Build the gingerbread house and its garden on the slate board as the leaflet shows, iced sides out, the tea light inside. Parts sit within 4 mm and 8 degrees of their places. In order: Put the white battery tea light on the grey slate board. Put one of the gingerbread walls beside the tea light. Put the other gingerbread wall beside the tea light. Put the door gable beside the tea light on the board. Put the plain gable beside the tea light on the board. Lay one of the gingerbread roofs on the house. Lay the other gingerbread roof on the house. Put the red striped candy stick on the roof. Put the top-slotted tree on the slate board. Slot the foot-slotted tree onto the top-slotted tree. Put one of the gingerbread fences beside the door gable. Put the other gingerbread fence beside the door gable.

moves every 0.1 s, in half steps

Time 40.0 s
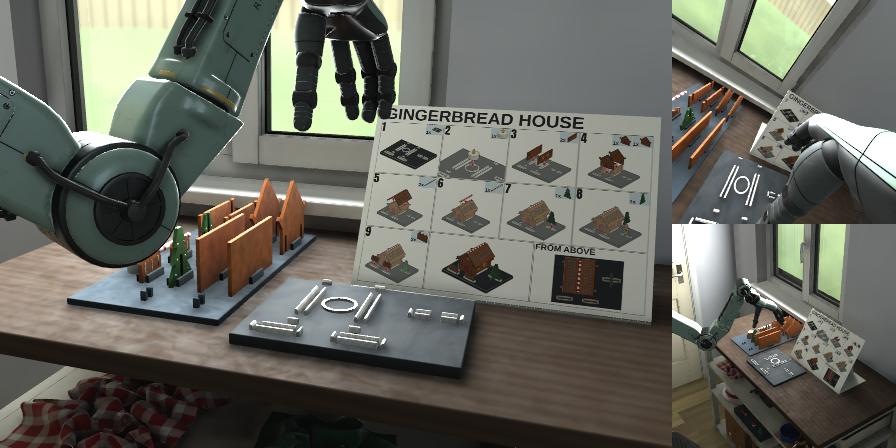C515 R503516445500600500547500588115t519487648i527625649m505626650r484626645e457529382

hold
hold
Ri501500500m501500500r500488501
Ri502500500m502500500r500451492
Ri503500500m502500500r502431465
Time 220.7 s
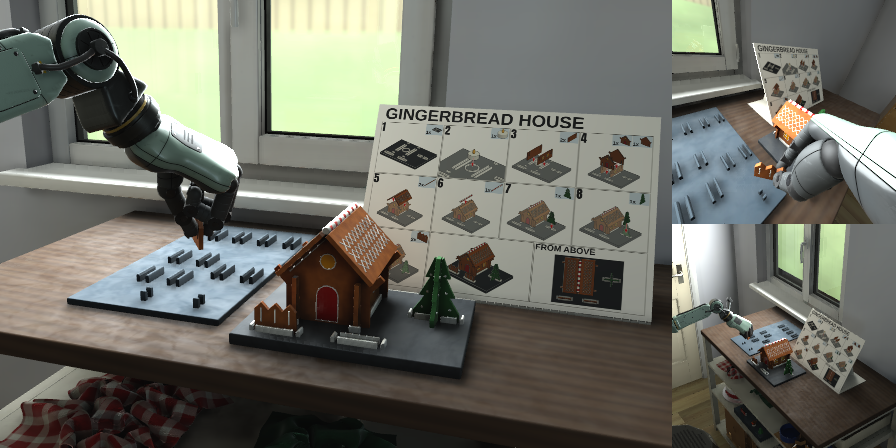C515 R463553449488591539597503523000t520546648i522566650m508554576r486551567e397514343

R548492459500474500500
R548494459501472498500
R550494461501472498500
R553496460501472498500
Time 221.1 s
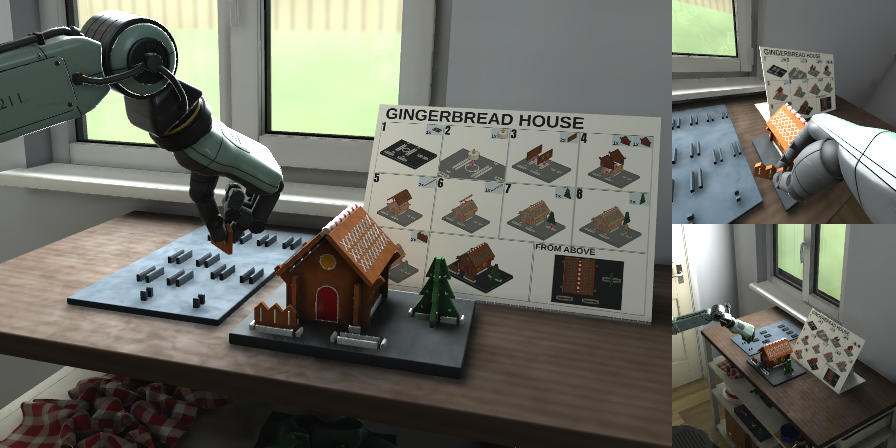C515 R473551440480591536590503543000t520546648i522566650m508554576r486551567e395514347

R558498460501468498500
R561502457500466500500
R566504456500464500500
R570510458501464498500
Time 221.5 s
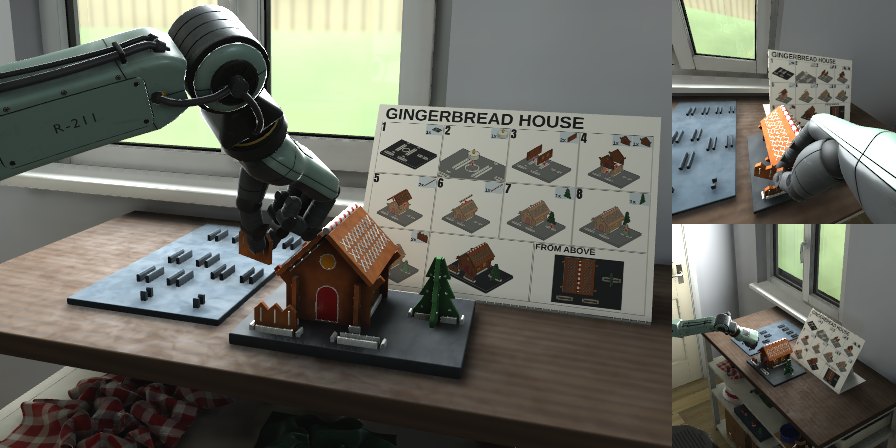C515 R487551430471591531576502565000t520546648i522566650m508554576r486551567e405515355

R571516463501464498500
R572520465501464498500
R571526473503468497500
R566534482503472497500
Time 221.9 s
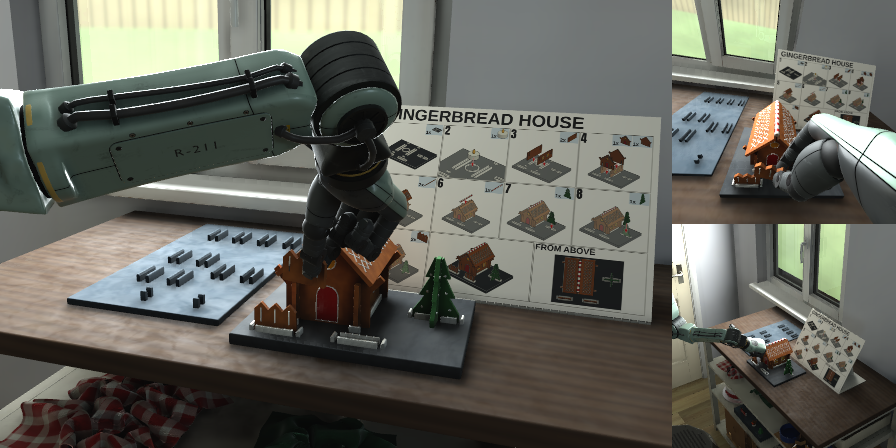C515 R502556422465590525556499583000t520546648i522566650m508554576r486551567e426512360

R556536494501476498500
R549536503501482498500
R540536514500490497500
R532532521500494497500
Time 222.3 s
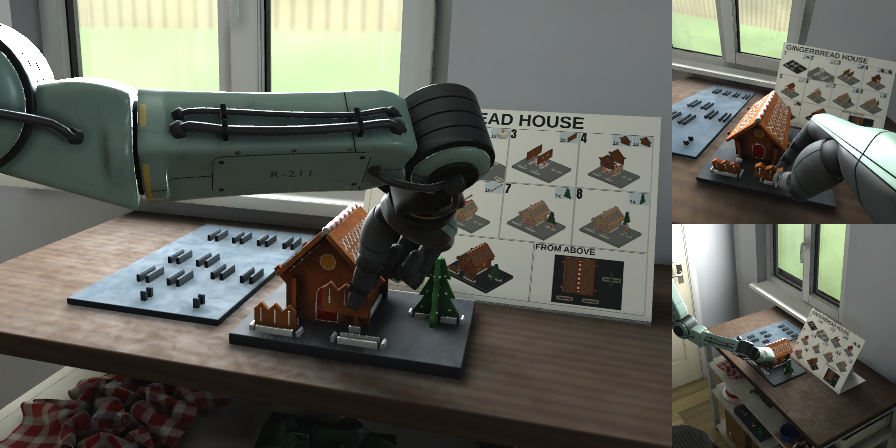C515 R514565423462590521543498590000t520546648i522566650m508554576r486551567e443506363

R522520520
R514510514
R507504508
hold
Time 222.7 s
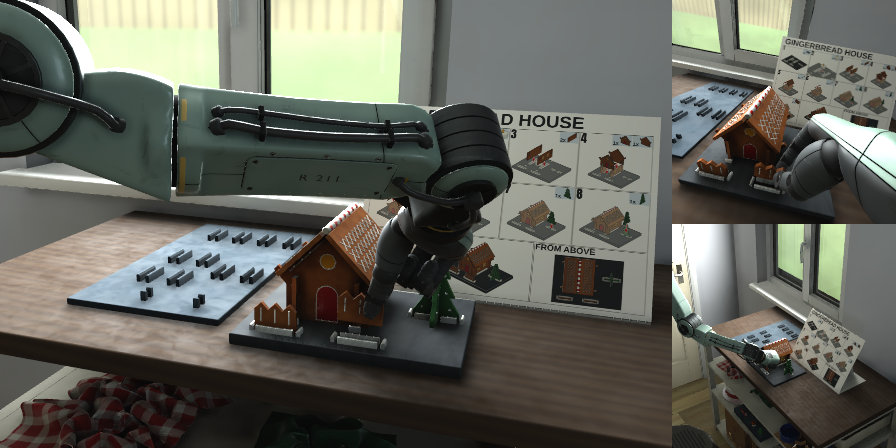C515 R517568426462590520542497591000t520546648i522566650m508554576r486551567e448504365

R498500499
Rt502508498
R500502500
R500504500500498503500
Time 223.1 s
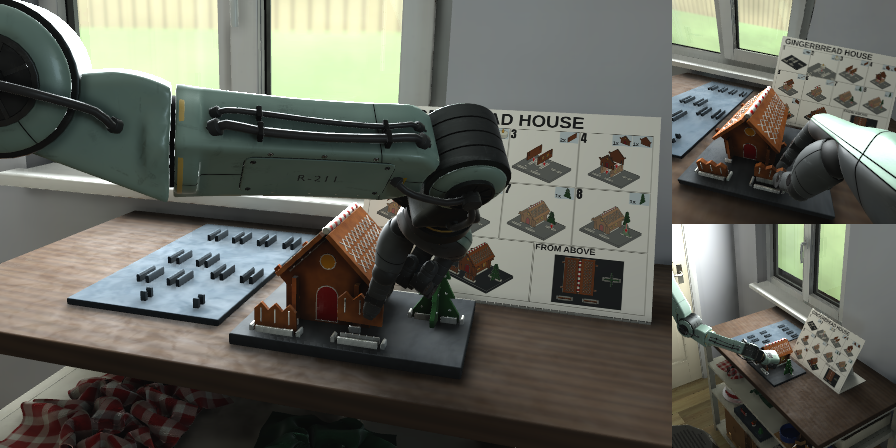C515 R517568426462590520542497591000t520546648i522566650m508554576r486551567e448504365

R500508500
R501512498502502504500
R500516497502502507500
R501516496
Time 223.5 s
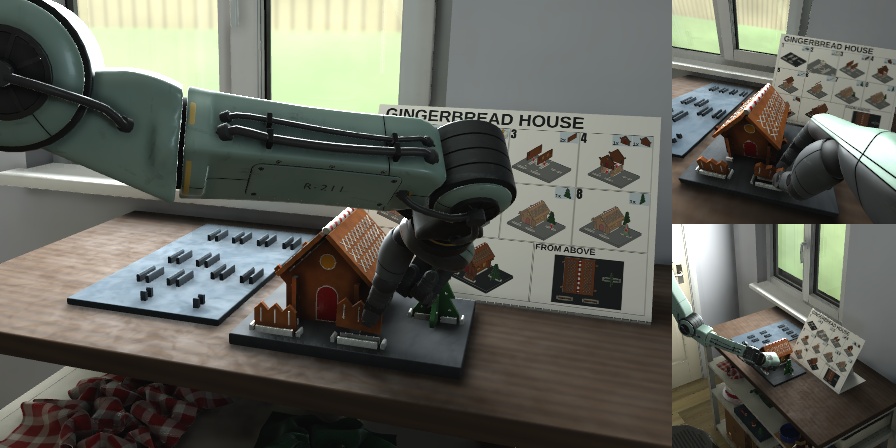C515 R517571426459589521542498591000t520546648i522566650m508554576r486551567e451502365

R503514497500500503500
R503512500500500500500
R502508501500500497500
R499502502498500493500
